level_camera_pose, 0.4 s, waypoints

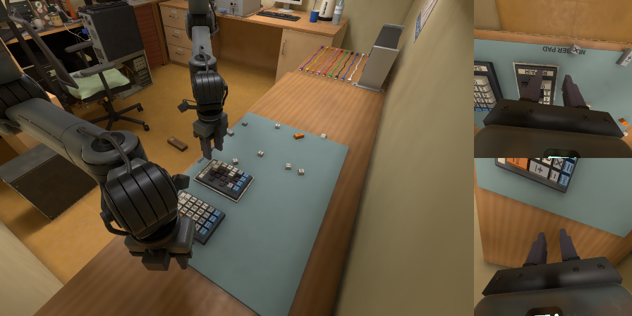R -112 436 159, 0 100 0, 100 0 -3, 28. L -66 469 498, 0 100 0, 60 0 80, 41. Base. Camera 537, 1 71 70, 100 -2 0
R472609290500600500600500497028 L483617374500600500560500580041 B500500500

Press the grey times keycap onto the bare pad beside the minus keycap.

L478622390500600500575500566028
